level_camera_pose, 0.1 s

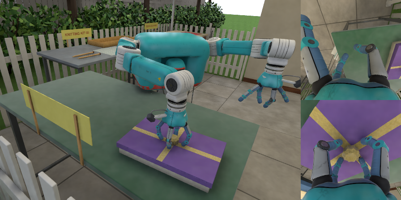R 97 422 549, 0 100 0, 39 0 92, 62, tips 0 -35 123, 39 0 123, 0 40 123, -39 0 123. L 467 335 696, 0 100 -1, 6 -1 -100, 23, tips 0 18 123, 96 0 109, 0 -18 123, -96 0 108. Base. Camera 1284, 2 44 90, 100 -5 0
R524606387500600500539500592062t500500500i500500500m500500500r500500500 L617584424500600499506499400023t500500500i500500500m500500500r500500500 B500500500

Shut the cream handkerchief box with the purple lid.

R524604387500600499539500592060i498500501m500498501r504500500 Li501500500
